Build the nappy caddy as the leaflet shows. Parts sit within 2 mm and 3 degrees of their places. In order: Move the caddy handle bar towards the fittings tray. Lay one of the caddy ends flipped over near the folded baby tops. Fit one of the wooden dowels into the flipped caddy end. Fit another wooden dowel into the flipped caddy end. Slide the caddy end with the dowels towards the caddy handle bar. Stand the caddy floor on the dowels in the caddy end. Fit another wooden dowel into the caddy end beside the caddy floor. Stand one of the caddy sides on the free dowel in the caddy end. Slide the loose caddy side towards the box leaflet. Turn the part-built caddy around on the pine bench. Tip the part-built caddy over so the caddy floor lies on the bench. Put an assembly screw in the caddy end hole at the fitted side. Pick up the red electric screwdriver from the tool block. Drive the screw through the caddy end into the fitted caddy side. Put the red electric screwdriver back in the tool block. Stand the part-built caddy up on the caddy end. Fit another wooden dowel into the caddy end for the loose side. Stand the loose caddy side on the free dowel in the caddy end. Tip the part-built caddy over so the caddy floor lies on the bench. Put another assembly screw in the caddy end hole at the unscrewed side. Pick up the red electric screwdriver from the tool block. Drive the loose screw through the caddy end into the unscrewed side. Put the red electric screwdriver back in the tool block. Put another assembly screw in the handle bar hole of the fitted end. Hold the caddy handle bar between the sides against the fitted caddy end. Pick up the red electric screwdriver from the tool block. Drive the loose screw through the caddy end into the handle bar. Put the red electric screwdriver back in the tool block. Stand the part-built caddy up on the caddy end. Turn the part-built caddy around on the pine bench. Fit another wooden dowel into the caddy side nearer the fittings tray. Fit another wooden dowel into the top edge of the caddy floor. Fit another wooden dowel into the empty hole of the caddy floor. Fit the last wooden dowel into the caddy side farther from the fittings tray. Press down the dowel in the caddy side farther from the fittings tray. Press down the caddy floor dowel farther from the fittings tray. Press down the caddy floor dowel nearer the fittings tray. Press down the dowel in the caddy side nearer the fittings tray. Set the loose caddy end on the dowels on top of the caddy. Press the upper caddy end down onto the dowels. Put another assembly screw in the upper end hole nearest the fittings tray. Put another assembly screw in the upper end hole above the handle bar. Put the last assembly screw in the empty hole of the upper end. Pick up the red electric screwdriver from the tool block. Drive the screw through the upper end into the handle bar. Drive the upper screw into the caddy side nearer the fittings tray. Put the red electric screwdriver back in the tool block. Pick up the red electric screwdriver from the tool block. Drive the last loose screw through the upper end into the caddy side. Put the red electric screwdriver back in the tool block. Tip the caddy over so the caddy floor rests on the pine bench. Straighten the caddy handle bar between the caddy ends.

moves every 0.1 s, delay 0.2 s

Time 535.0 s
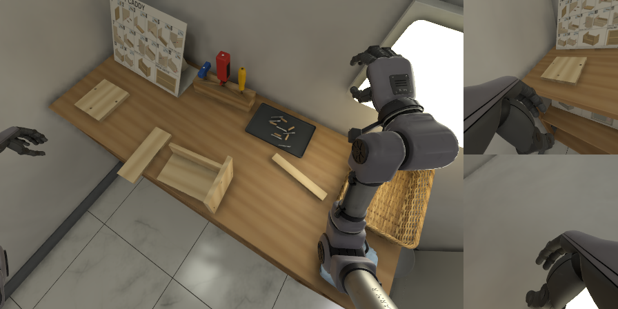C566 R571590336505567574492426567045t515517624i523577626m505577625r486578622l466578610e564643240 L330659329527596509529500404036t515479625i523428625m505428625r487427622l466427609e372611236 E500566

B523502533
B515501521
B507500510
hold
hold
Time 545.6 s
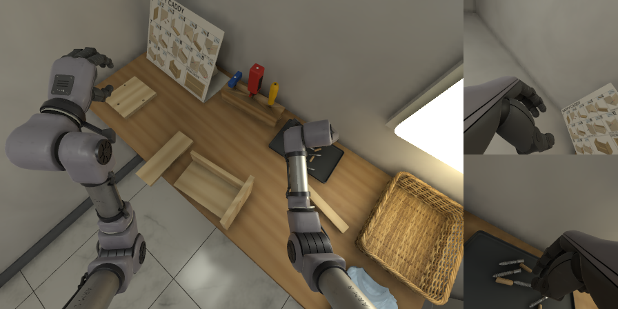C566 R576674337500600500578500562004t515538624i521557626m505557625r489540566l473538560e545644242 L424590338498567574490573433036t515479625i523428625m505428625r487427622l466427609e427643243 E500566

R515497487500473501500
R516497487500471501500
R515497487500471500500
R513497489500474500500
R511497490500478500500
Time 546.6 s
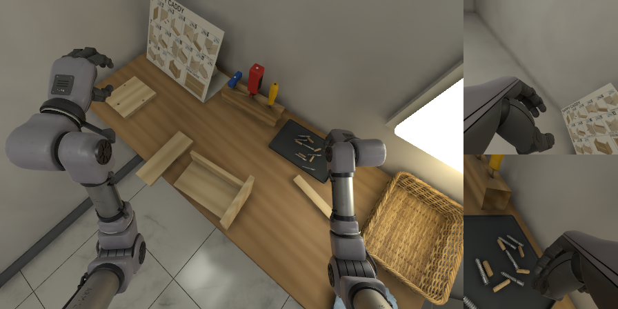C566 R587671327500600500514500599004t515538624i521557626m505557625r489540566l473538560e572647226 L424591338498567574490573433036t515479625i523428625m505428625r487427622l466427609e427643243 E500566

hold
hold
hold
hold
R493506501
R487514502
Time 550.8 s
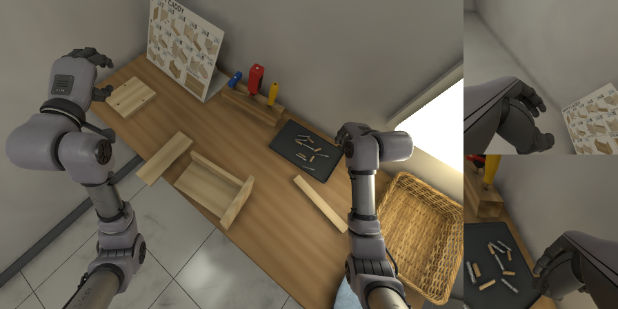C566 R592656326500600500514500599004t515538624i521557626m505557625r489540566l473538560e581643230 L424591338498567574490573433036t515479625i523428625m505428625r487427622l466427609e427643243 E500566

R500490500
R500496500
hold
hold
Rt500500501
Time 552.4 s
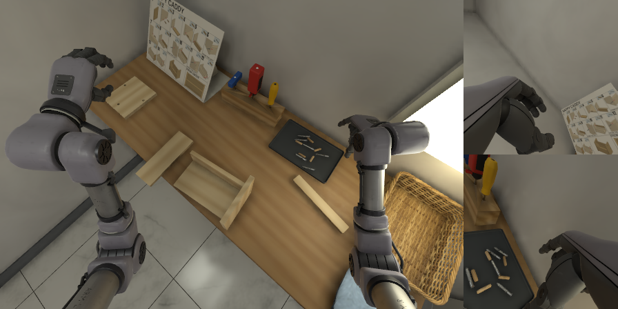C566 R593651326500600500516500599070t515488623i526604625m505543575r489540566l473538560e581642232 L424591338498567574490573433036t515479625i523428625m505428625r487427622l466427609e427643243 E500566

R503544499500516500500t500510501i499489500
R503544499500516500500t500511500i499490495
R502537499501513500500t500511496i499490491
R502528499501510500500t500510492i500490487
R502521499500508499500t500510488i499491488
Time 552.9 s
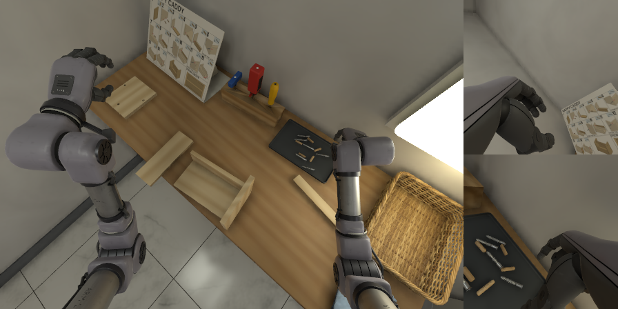C566 R594671325499600500540500592046t515503624i524585622m505543575r489540566l473538560e572647227 L424590338498567574490573433036t515479625i523428625m505428625r487427622l466427609e427643243 E500566

R501511500t500510487i499491492
Rt500510491i499490497
Rt500510495i499490499
Rt500510499i499489500
Rt500510500i500495500
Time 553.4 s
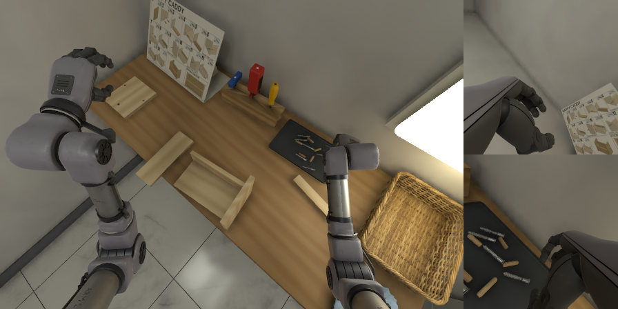C566 R594676325500600500547500589023t516518609i523570610m505543575r489540566l473538560e569648226 L424591338498567574490573433036t515479625i523428625m505428625r487427622l466427609e427643243 E500566

Rt500510500i500495500
Rt500499499i500497498m500500499
Rt501507496i499488494m500500497r500501498l500500498
Rt500496500i500499500m500501500r500501500l500500499
Rt500500501m500500501r500500501l500500501
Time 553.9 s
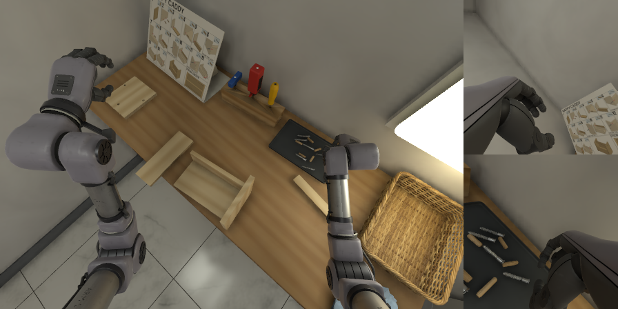C566 R594676325500600500546500589009t516528608i522560608m505543574r489540565l473538559e569648226 L424591338498567574490573433036t515479625i523428625m505428625r487427622l466427609e427643243 E500566

Rt499501502l500500501
Rt501508497i500494497m500500499r500500499l500500499
Rt500502500i500501501m500501500r500499500l500500499
Rt500501500i500502501m500500501r500500501l500500501
Rm500500501r500500501l500500501
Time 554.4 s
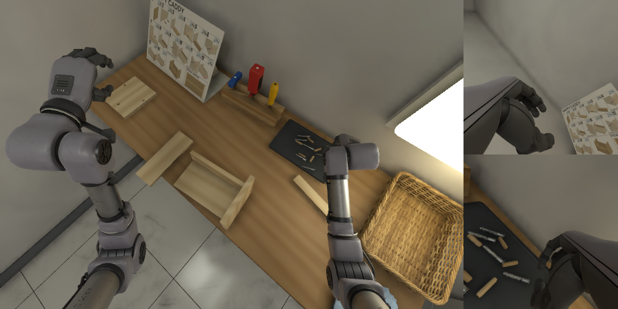C566 R594676325500600500546500589002t516533607i522557607m505544573r489540565l473538558e569648226 L424591338498567574490573433036t515479625i523428625m505428625r487427622l466427609e427643243 E500566

hold
hold
hold
R497508502
R494515503
R493521503
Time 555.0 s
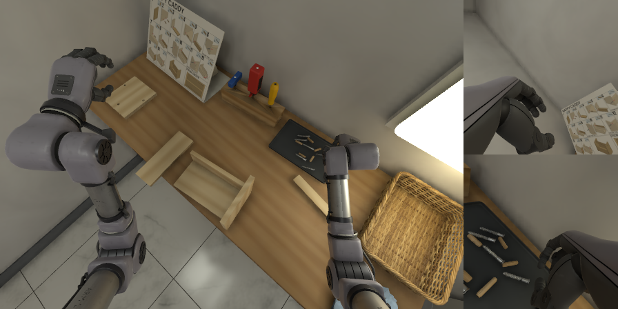C566 R594677325500600500546500589006t516532608i522562610m505544575r489540566l473538560e568648226 L424591338498567574490573433036t515479625i523428625m505428625r487427622l466427609e427643243 E500566

R494521503
R497519501
R499514501
R500509500
hold
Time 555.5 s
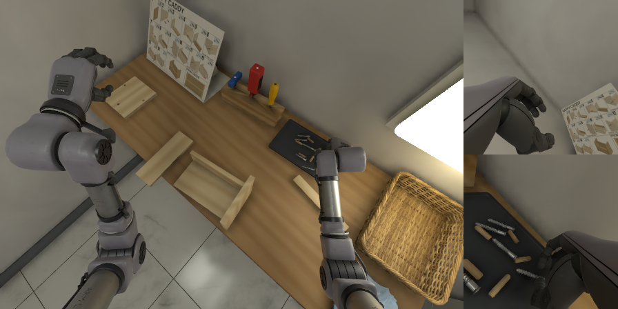C566 R592687327500600500546500589006t516532608i522562610m505544575r489540566l473538560e565649226 L424591338498567574490573433036t515479625i523428625m505428625r487427622l466427609e427643243 E500566

Rt500499500
hold
hold
hold
hold
hold
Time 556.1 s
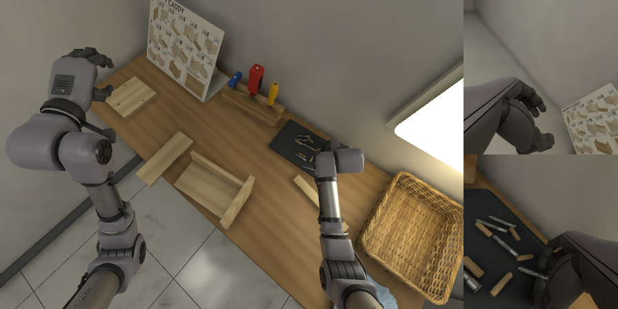C566 R592687327500600500546500589006t516531608i522561609m505544575r489540566l473538560e565649226 L424591338498567574490573433036t515479625i523428625m505428625r487427622l466427609e427643243 E500566

hold
R500501500
hold
hold
hold
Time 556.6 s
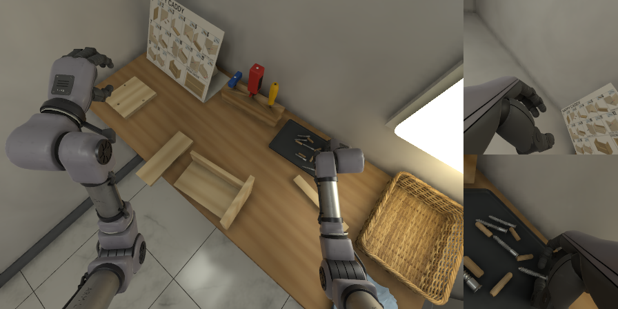C566 R592687327500600500546500589006t516531608i522561609m505544575r489540566l473538560e565649226 L424591338498567574490573433036t515479625i523428625m505428625r487427622l466427609e427643243 E500566

Rt500503500i500497500
Rt500505500i500495500
hold
Ri500496500
Rt500502501i500496501
Rt500502501i500496501
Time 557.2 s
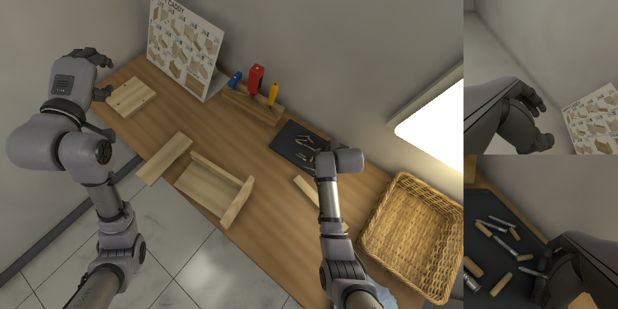C566 R592688327500600500546500589000t516535608i522557609m505544575r489540566l473538560e565649226 L424591338498567574490573433036t515479625i523428625m505428625r487427622l466427609e427643243 E500566

R500502499t500503500i500496500
R500502499t500500499i500499499
Rt500502498i500497498m500500498r500500498l500500498
R500501499i500497498m500500497r500500497
Rt501504499m500500497l500500497
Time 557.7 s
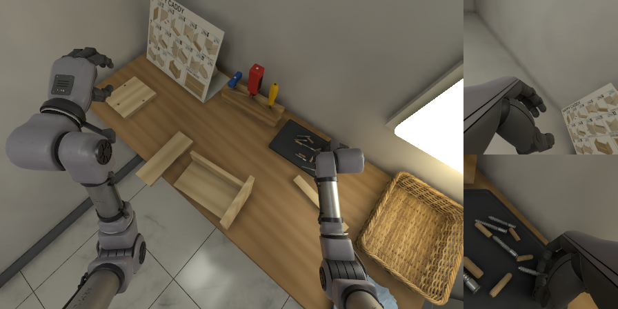C566 R592687327500600500546500589000t516537608i521554609m505544575r489540566l473538559e565649225 L424591338498567574490573433036t515479625i523428625m505428625r487427622l466427609e427643243 E500566

Rm500500497r500500497
Ri500497499m500500497r500500497l500500498
Rm500500497l500500498
Rm500500497r500500497l500500498
Rm500500497l500500498
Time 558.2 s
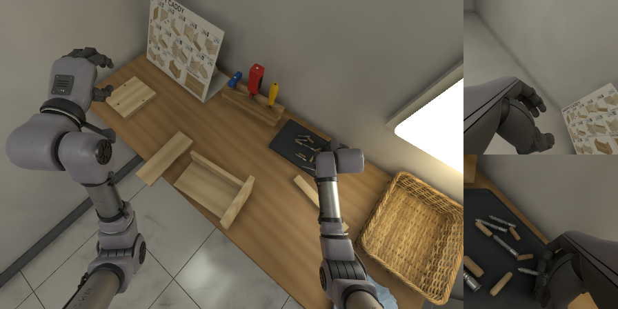C566 R592687327500600500546500589000t516537608i521553609m505544570r489540562l473538556e565649225 L424591338498567574490573433036t515479625i523428625m505428625r487427622l466427609e427643243 E500566

R500498500
R500495500m500500497r500501498l500501498
R500491500
R500490500
R500486500
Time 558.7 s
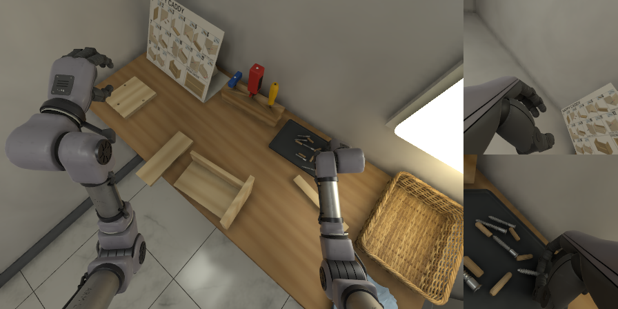C566 R592686326500600500546500589000t516537608i521553609m505544565r488541558l473538553e565649226 L424591338498567574490573433036t515479625i523428625m505428625r487427622l466427609e427643243 E500566

R500479501
R500478501
R500487500
R500497499
hold
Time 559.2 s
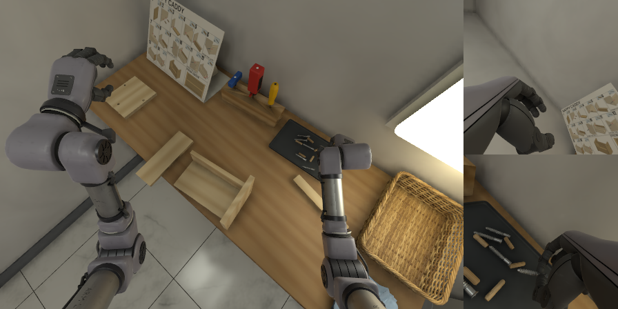C566 R592678327500600500546500589000t516537608i521553609m505544564r488541558l473539552e566649227 L424590338498567574490573433036t515479625i523428625m505428625r487427622l466427609e427643243 E500566

hold
R498501489502500501500
R494503476503500503500
R491503461504500504500
R489500455505499505500
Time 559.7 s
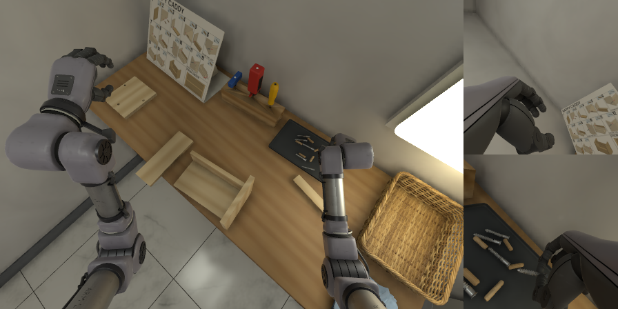C566 R591678324499600502546499589000t516537608i521553609m505544564r488541558l473539552e567650221 L424590338498567574490573433036t515479625i523428625m505428625r487427622l466427609e427643243 E500566

R487496451505499505500
R486492450504498505500
R486487450503498505500
R490483453501498504500
R503481464497499499500
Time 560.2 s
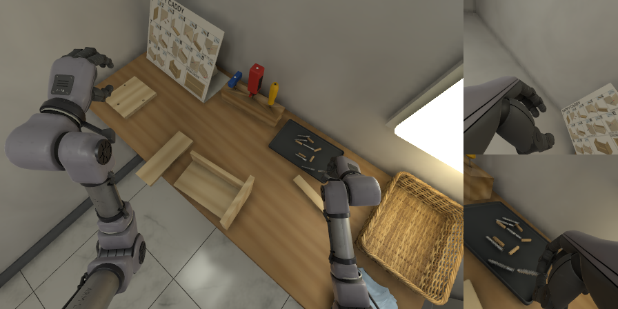C566 R584676301491599510545495589000t516537608i521553609m505544564r488541558l473539552e571651193 L424591338498567574490573433036t515479625i523428625m505428625r487427622l466427609e427643243 E500566

R517482478493501494500
R523487495492502492500
R521492505493503493500
R512497506496502496500
hold
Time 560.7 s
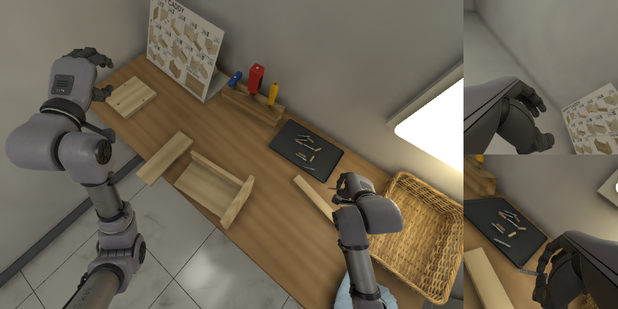C566 R589668288497600503546499589000t516537608i521553609m505544564r488541558l473539552e581648189 L424591338498567574490573433036t515479625i523428625m505428625r487427622l466427609e427643243 E500566

hold
R500501500
B499500500
B494504500
B485511501
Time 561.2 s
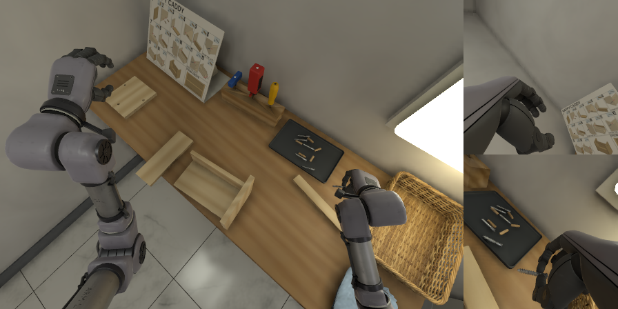C566 R591668289499600500547500588000t516537608i521553609m505544564r488541558l473539552e581648190 L424591338498567574490573433036t515479625i523428625m505428625r487427622l466427609e427643243 E500566

B474520502
B464528502
B456533502
B450537503
B447540503
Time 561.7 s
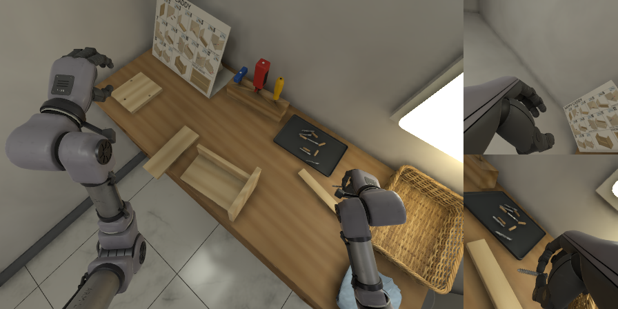C566 R591668289499600500547500588000t516537608i521553609m505544564r488541558l473539552e579648188 L424590338498567574490573433036t515479625i523428625m505428625r487427622l466427609e425643240 E500566

B447541503
R499500500 B449539503
B452536503
B460529503
Rt500504499i500496498m500501500r500501499l500501500 B468524502
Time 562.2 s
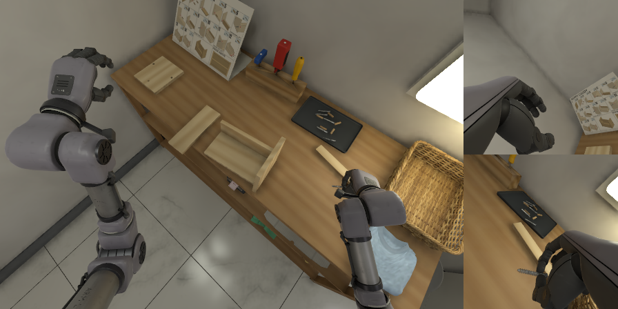C566 R591668289499600500547500588000t516537608i521553609m505544564r488541558l473539552e579648188 L424590338498567574490573433036t515479625i523428625m505428625r487427622l466427609e425643241 E500566

B479516501
B490508500
hold
hold
hold
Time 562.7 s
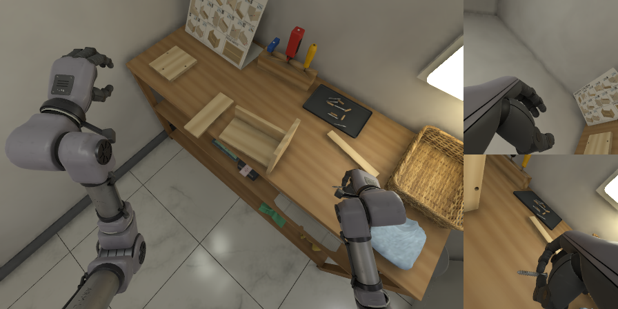C566 R591668289499600500547500588000t515538608i521552609m505545564r488542557l472539552e581648191 L424590338498567574490573433036t515479625i523428625m505428625r487427622l466427609e427643243 E500566

hold
hold
hold
R499499509498504502500
R496498518496509504500
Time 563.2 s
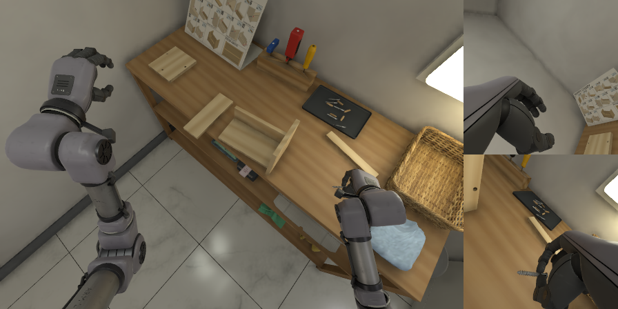C566 R591668289499600500547500588000t515538608i521552609m505545564r488542557l472539552e581648191 L424591338498567574490573433036t515479625i523428625m505428625r487427622l466427609e427643243 E500566

R493496529495514506500
R491496535494518507500
R490496538493520508500
R489495540492520509500
R490495537493518508500
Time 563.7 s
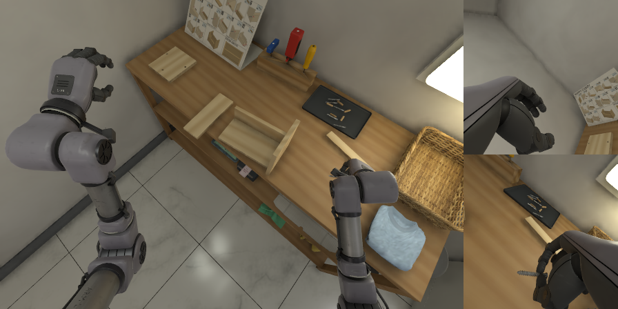C566 R588666301489599494564512576000t515538608i521552609m505545564r488542557l472539552e568651216 L424590338497567574490573433036t515479625i523428625m505428625r487427622l466427609e427643243 E500566

R491495532494516507500
R493498523495513505500
R496498516497509503500
R498499509498505502500
hold
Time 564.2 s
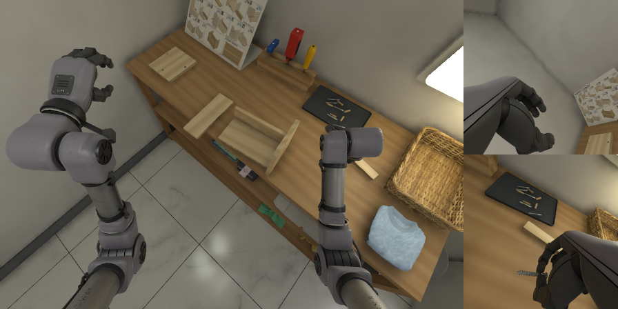C566 R583664317474596488580528553000t515538608i521552609m505545564r488542557l472539552e561645237 L424590338498567574490573433036t515479625i523428625m505428625r487427622l466427609e427643243 E500566

R500501500500500500500t502504498i500496498
hold
R498501500
R491504504500500499500
R481510510499501499500
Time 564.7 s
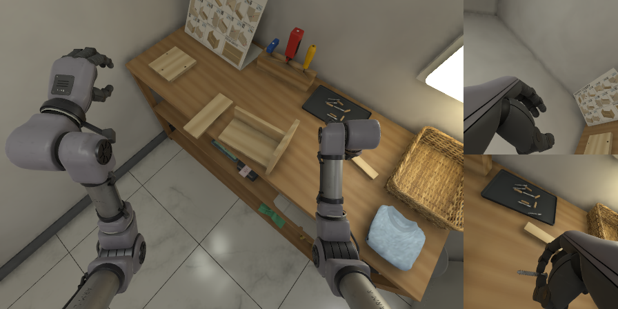C566 R583664318473595488581530550000t515538608i521552609m505545564r488542557l472539552e561645238 L424591338498567574490573433036t515479625i523428625m505428625r487427622l466427609e427643243 E500566

R471516515499502499500
R465519518499502498500
R467515518
R471511516499501499500
R479506513
